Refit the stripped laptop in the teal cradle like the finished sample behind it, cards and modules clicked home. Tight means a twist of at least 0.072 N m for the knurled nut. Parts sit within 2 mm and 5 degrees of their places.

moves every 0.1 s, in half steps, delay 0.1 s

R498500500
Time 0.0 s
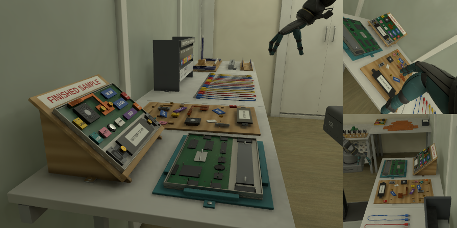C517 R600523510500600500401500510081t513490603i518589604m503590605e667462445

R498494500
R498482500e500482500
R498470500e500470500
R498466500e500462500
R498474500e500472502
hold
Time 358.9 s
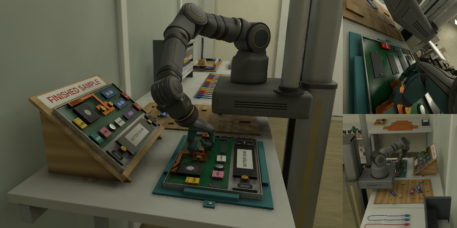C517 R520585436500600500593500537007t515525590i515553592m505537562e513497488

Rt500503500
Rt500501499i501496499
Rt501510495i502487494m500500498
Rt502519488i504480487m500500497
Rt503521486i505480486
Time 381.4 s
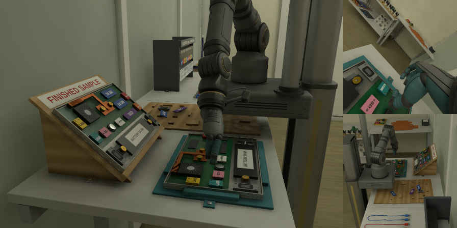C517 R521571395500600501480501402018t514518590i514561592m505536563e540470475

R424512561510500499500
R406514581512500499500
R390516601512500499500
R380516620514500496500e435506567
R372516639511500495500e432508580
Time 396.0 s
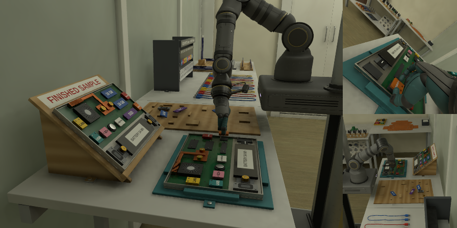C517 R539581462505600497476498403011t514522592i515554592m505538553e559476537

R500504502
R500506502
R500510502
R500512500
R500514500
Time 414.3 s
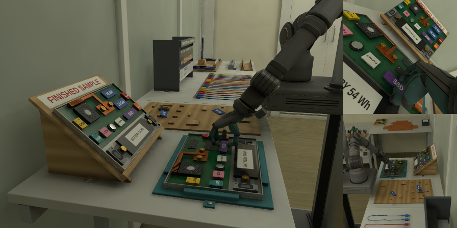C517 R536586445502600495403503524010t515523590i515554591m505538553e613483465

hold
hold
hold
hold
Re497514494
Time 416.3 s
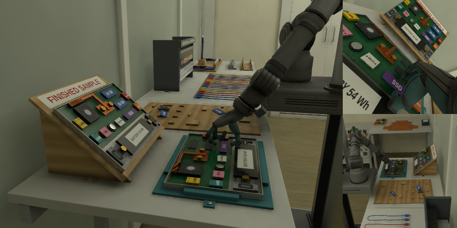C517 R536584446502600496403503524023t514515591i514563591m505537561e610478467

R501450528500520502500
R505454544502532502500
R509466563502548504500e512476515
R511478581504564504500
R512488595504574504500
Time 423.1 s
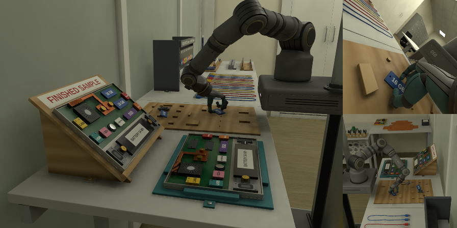C517 R548588541517598505594482530015t514520591i514557592m505537555e561494490

R499452492498492502500t501509496m500501498
R496448480498482502500
R492450465498470502500
R488464443500454502500
R484476423500438504500e574474438
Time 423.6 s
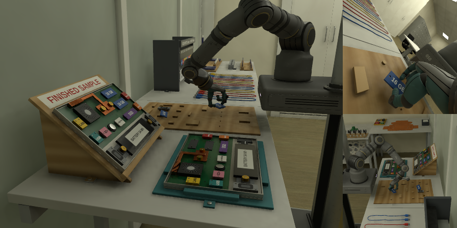C517 R547579538515599506590484540015t515520591i514557592m505538553e567486485

R482488407498426504500
R479492398499418506500
R478496394496412504500
R476496390496410504500
R476498390494408505500
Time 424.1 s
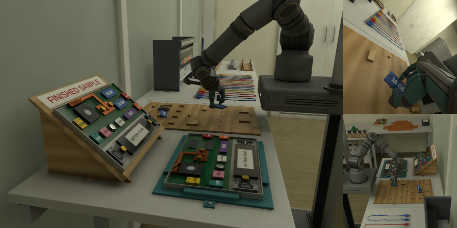C517 R543577520507599512561486578015t515520591i514557592m505538553e583482474

R476498390494410505500
R476498390494410505500
R476496390494410503500
R476496390492408503500
R476496390492408501500
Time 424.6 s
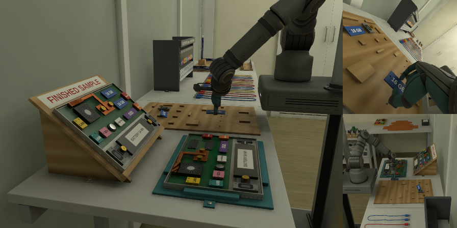C517 R538577499498599510506490599015t515520591i514557592m505538553e598479469

R476496390492408501500
R476496390492410501500
R476498392492410501500
R474498392492410499500
R474498392494408499500t499509497i502490496
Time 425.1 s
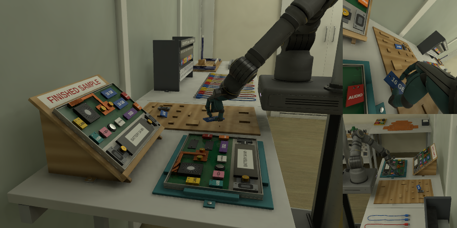C517 R533576478494600503449495586015t515520591i514557592m505538553e607476469

R474496392494408497500
R475496396494412497500
R475496404494420497500
R479500418494432497500
R483508435496446498500
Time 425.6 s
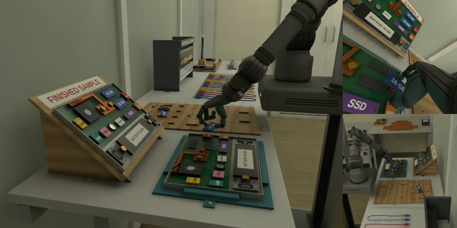C517 R528576457497600496410499544015t514520591i515557592m505538553e606474470

R489520457496462498500
R493532475498476500500
R497536488
R498532496
R498522500
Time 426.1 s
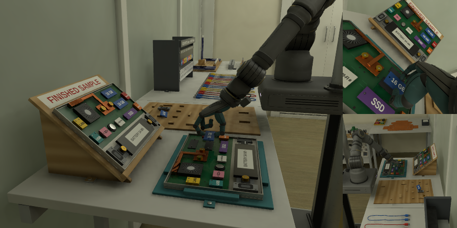C517 R526580450498600494403500524015t514520591i515557592m505538553e604478468

hold
hold
hold
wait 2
R500502502500502498500
R498506502500506496500
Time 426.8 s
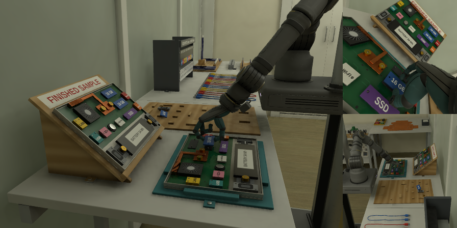C517 R526583450498600494403500523015t514520591i515557592m505538553e604479468

R498510502
R498512502
R500510502
R500510502
R500510502
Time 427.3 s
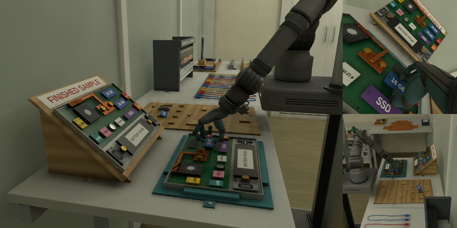C517 R526584450500600494403501526015t514520591i515557592m505538553e603480467

R498510502
hold
R500500502
hold
hold
hold
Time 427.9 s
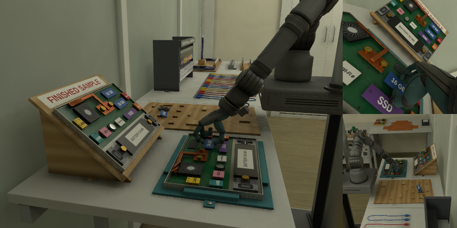C517 R526585450500600494403501526015t514520591i515557592m505538553e602481467

Rt501509496
R498500502
Rt501511495i501489495
R498504502t502516492i503484492
R500510502t502517492i503483492
R500514502
R500520502
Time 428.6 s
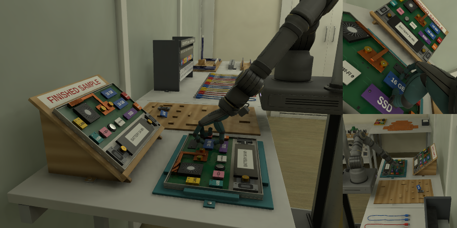C517 R526585450500600494403501526015t514520591i516557592m505538553e602481467

R500524502
R500528504
R500530504
hold
Rt502516495
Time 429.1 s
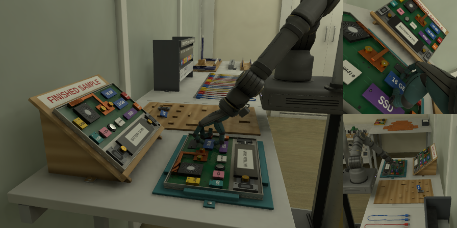C517 R526586450499600494403501526015t514520590i515558591m505538553e602482466

hold
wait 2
R500516502t501513496i502486495
R498508502t500505499i500494499
R498500500t500499500i500500501
R498494502i500501500
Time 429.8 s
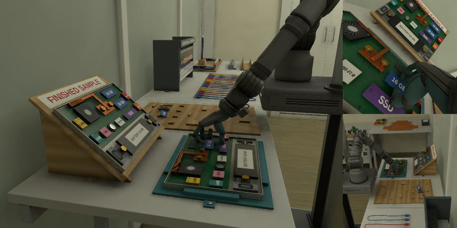C517 R526586450500600494403501526016t514519589i515558590m505538553e602482467

R498492502t500498500i500502500
hold
Ri500502500m500499502
R500496502t500499501i499502501m500500505
R500490502m500500505
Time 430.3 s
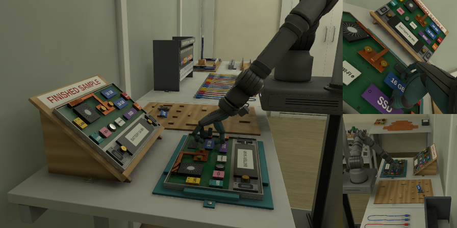C517 R526585450500600494403501526019t514517590i515561590m505537555e602481467

R498482502m500500505
R497466508500502500500m500500504
R494454517500506500500m500499504
R486448538500516500500
R477452563500528500500m500500501
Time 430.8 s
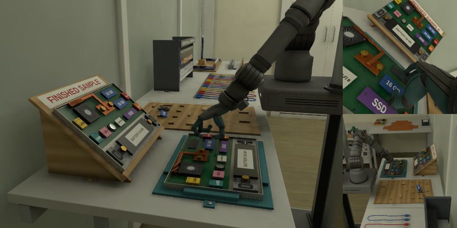C517 R526579451500600494404501528019t514517590i514561591m505536562e603476470

R465462598502544500500
R454474628502556500500
R444482653502566500500
R438488670502574498500
R437490678502578498500
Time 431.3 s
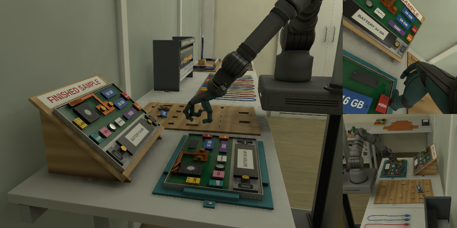C517 R517574474498600495420501560020t514517590i514561591m505537562e597473473

R435490680504580498500
R435490682504580498500
R435488682504580498500
R435488682502580498500
R435490682502578498500
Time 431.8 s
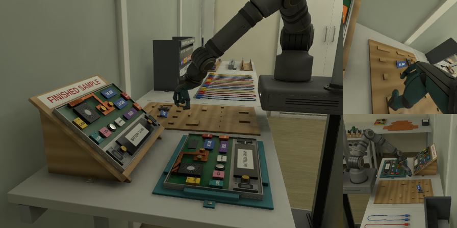C517 R505572509498600498461501592020t514517590i514561591m505537562e580476480

R437490678502578498500
R438490672502574498500
R447492655502566498500
R456494632502556498500
R469496598500542498500
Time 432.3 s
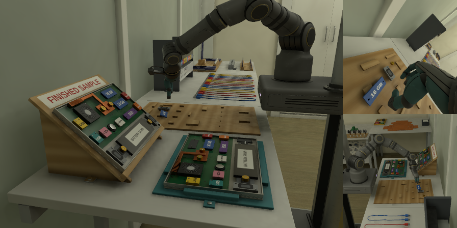C517 R494570540499600500507500600020t514517590i514561591m505537562e561486494

R477496567500530500500
R486498540
hold
hold
hold
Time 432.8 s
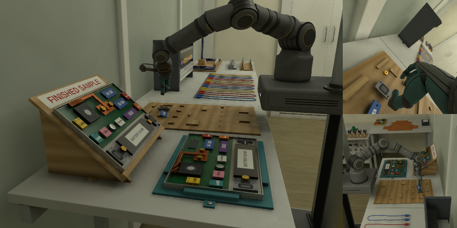C517 R491570548500600500520500598020t514517590i514561591m505537562e556490500

hold
R500506502
R500514502
R502530502
R502544502
R502554502502500500500
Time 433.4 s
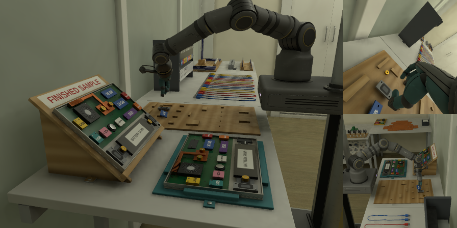C517 R491574549499600500520500598020t514517590i514561591m505537562e556492500

R502556502
R500554502
R500548502500500500500
R500540502
R502530502
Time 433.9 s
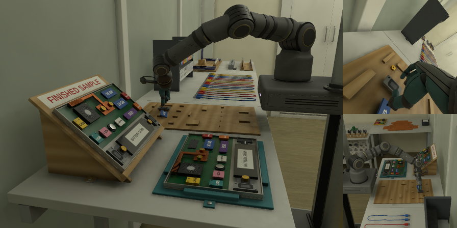C517 R491584549500600501520499598020t514517590i514561591m505537562e554499501

R500518502
hold
hold
R500500502
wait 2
Rt500505500i500495500
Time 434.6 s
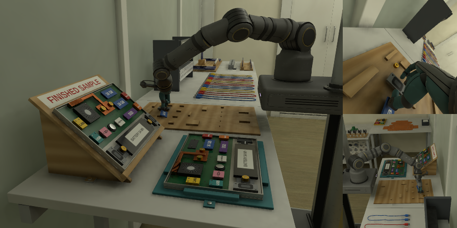C517 R491586549500600501520499598020t514517590i514561591m505537562e553500501

hold
Ri500495500
Ri501495500
Rt501502500i501496500
Rt501502500i501495500
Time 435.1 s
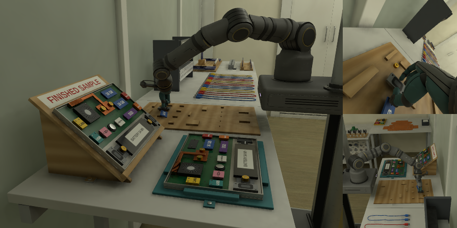C517 R491586549500600501520499598011t514522590i515554591m505537562e553500501

Rt500500499i500498499
Rt500502499i500497499m500500499
Rt500505498i500496498m500500498
Ri501495498m500500497
Rt500505498i501494498
Rt500506498i501493497m500500497
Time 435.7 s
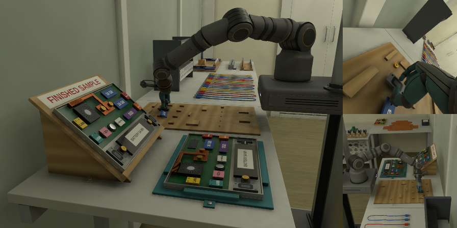C517 R491586549500600501520499598011t514522591i515554592m505537559e553500501

Ri501492497
hold
Rt500508497i501491496m500500498
R500496502
R498488500500500498500t501509496i502490495
R496474498502498496500
R491456495502496496500t500510495i502489495m500501499
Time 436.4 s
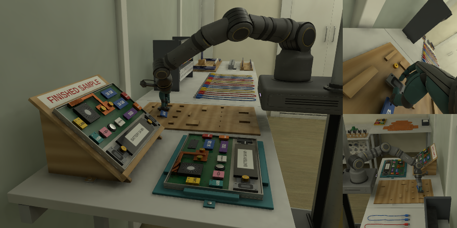C517 R491584549500600501520499598011t515522591i515554592m505537556e553499501

R493444487501488494500
R495438474501478492500t500512495i502488494m500500498
R503444457501464490500
R512454440499448490500t501513494i503487493
R518466424497432488500
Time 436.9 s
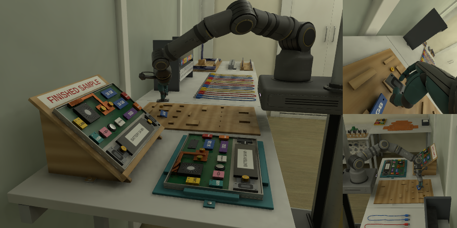C517 R490574543505600502504498600011t514522591i515554592m506537554e557492497

R525474413495420489500
R530478404494412487500
R531480402493410487500
R535482400490408485500
R537484399486408485500
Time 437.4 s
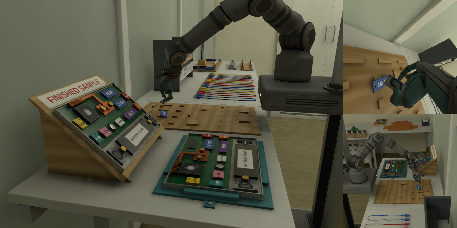C517 R496570526512599503451503587010t514523591i517554592m506537554e569477490

R539486401485408488500
R544486403483408488500
R548488404483408490500
R552490406481410492500
R558494407479410494500
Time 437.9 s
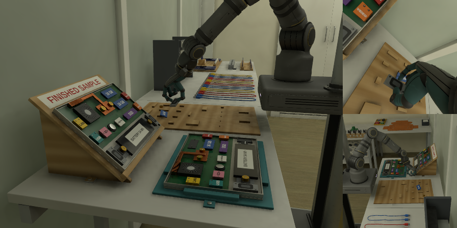C517 R504568507518598502411516543010t514523591i517554592m506537554e577464496

R564496408479410494500
R570498408477408496500
R575500409478408498500
R579502411478408502500
R583504412478410504500
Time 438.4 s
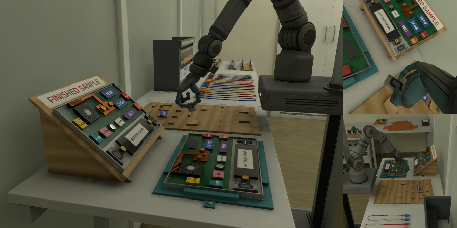C517 R517568489520598501404520483010t514523591i517554592m506537554e579456512

R589506414479410506500t502513494m500501499
R593508413479410506500
R595510413481408506500
R597510413481408506500
R596510417483410508500
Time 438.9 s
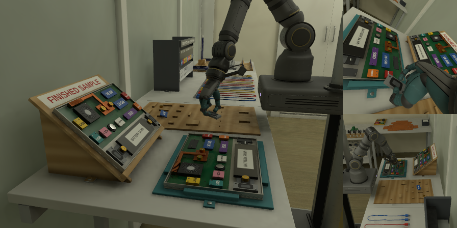C517 R535570472515599501430511429011t514523591i517554592m505538553e574458528

R592510421485416508500
R583512433487426507500
R573518446491438507500
R558526461493454507500
R544538477495470507500
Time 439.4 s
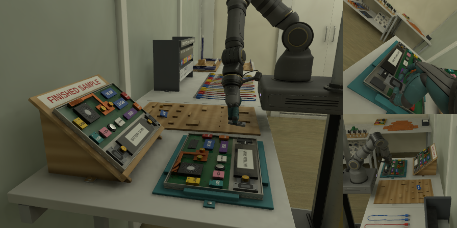C517 R550573460510600499471502404011t514523591i517554592m505538553e566466534

R531544489497484506500
R518542498
R510532501t503513494i500487493
hold
hold
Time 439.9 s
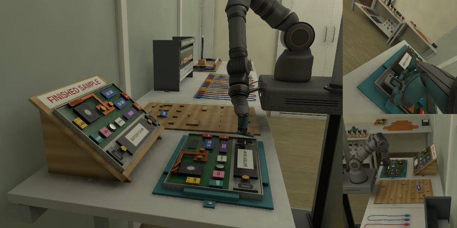C517 R554580458507600499478500403011t516522591i515554592m505538553e563469528

hold
hold
hold
R502500502500496496500
R502502502499494490500
R500504502496488480500
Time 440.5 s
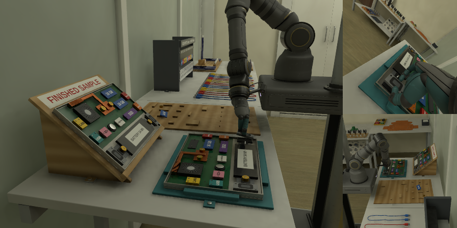C517 R554581458508600499479501402011t517522591i515554592m505538553e562470529

R496502502495486474500e457606607
R494500503495486474500
R492498503496488478500t499513494
hold
hold
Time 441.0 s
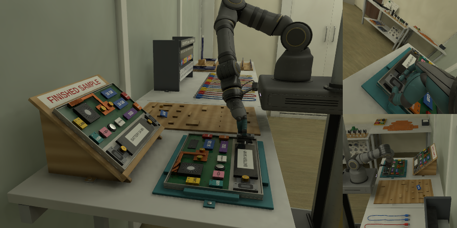C517 R554581458523597498487501401011t516522591i515554592m505538553e556488546

hold
hold
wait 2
R500500500500502498500
R500502500502504498500
R500504500502506498500
